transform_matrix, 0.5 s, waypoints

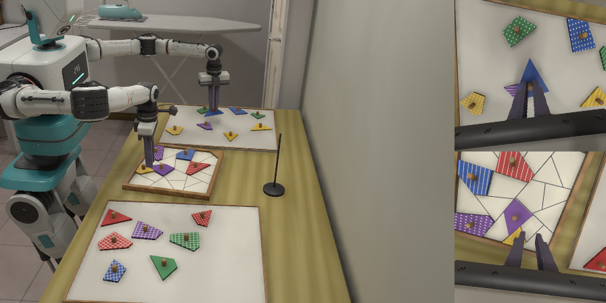R 396 -85 78, -2 1 -100, 5 -100 -1, 24. L 583 388 79, 1 0 -100, 95 30 1, 12. Base. Camera 692 -1270 832, -2 86 -51, 100 5 4
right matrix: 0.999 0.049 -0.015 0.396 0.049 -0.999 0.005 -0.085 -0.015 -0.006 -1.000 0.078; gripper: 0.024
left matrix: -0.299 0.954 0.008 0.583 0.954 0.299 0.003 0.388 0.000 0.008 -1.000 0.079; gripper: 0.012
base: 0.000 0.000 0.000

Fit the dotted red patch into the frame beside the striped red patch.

right matrix: 0.983 0.179 -0.049 0.471 0.178 -0.984 -0.012 -0.162 -0.051 0.003 -0.999 0.078
left matrix: -0.947 0.320 0.002 0.530 0.320 0.947 -0.003 0.279 -0.003 -0.002 -1.000 0.078; gripper: 0.000
